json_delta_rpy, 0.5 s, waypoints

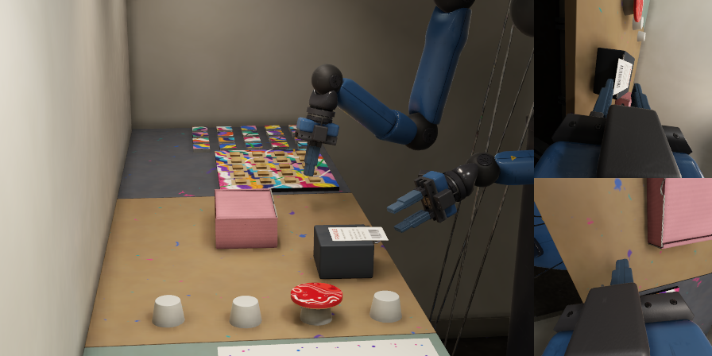R 478 -92 112, 21 13 -97, 98 -7 20, 0. L 369 247 104, 91 22 -36, 38 -6 93, 35. Base. Camera 974 1863 717, -19 -94 -30, -98 20 0

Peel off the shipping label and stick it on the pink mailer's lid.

{"right": {"position": {"x": 0.3, "y": 0.1, "z": -0.2}}, "left": {"position": {"x": 32.0, "y": 6.9, "z": -13.1}, "grip": 0.03}, "base": {"forward": 0.1, "left": 0.0, "turn_left": 0.0}}
